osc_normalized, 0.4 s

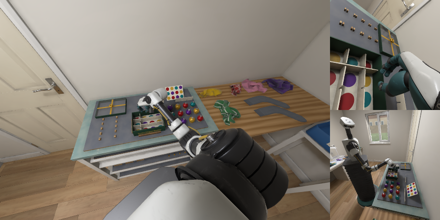R 545 -299 103, 17 -3 -99, 82 56 12, 18, tips 15 30 124, 24 63 125, 7 64 125, -10 41 65, -21 39 59. Base. Head -42 49. Camera 50 -57 717, 49 -44 -75, -67 -74 0

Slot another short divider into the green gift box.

[0.112, -0.222, 0.005, 0.059, 0.016, -0.431, 0.62, 0.000, 0.000, 0.000, 0.000, 0.000, 0.000, 0.000, 0.000, 0.000, 0.000, 0.000, 0.000, 0.000, 0.000, 0.000, 0.000, 0.000, 0.000, 0.000, 0.000]
